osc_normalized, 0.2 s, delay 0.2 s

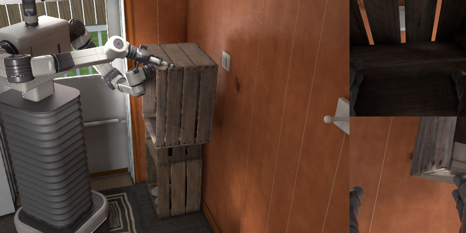R 706 91 1306, 61 67 -42, -78 59 -20, 126, tips 0 -75 146, 12 73 147, -12 74 147. L 646 317 1239, 62 75 23, -78 62 8, 126, tips 0 75 145, 12 -74 147, -12 -75 146. Camera 1556 -1347 1947, -43 77 -48, 87 48 0

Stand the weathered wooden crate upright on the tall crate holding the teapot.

[-0.059, 0.067, 0.280, 0.029, -0.003, 0.059, -1.00, 0.000, 0.000, 0.000, 0.000, 0.000, 0.000, 0.000, 0.000, 0.000, -0.065, 0.061, 0.280, 0.000, 0.000, 0.000, -1.00, 0.000, 0.000, 0.000, 0.000, 0.000, 0.000, 0.000, 0.000, 0.000]
